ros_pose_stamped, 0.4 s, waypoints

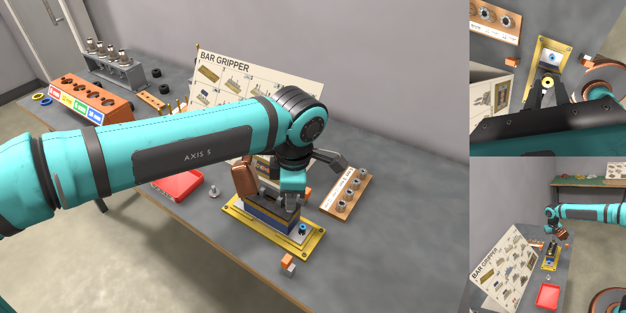R 520 -370 125, 1 0 -100, -97 -25 -1, 24. Camera 90 -457 666, 66 32 -68, 37 -93 -9
pose: {position: {x: 0.5200, y: -0.3698, z: 0.1253}, orientation: {x: -0.789, y: 0.614, z: -0.002, w: 0.002}}
gripper: {position: 0.0235}

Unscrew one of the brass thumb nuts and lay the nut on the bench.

pose: {position: {x: 0.5200, y: -0.3698, z: 0.1273}, orientation: {x: -0.902, y: 0.433, z: -0.001, w: 0.002}}
gripper: {position: 0.0003}
